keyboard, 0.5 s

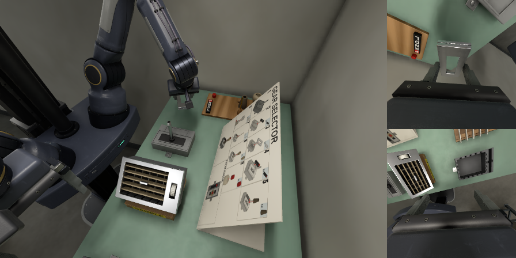R -242 308 79, 0 100 0, -45 0 -89, 110. L -53 468 596, -8 85 52, -99 0 -15, 57. Base. Camera 592, -2 75 66, 100 2 0

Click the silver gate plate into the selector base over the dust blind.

L> a10 r30 s45 q20 x10
